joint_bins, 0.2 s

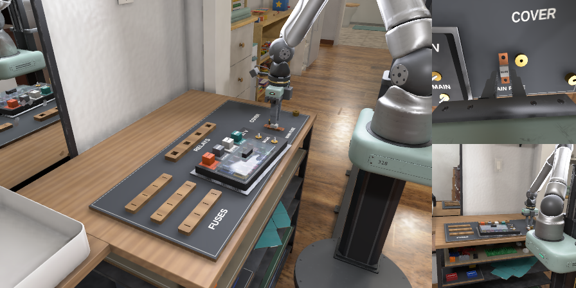R joints 136 34 40 132 -48 29 -147, -30 -362 53, 0 0 -100, -100 0 0, 22. Torso joints 481. Base. Camera 948 -71 521, -77 -41 -49, -47 88 0

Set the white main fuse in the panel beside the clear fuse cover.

127 130 126 127 126 127 129 50 128 128 128 128
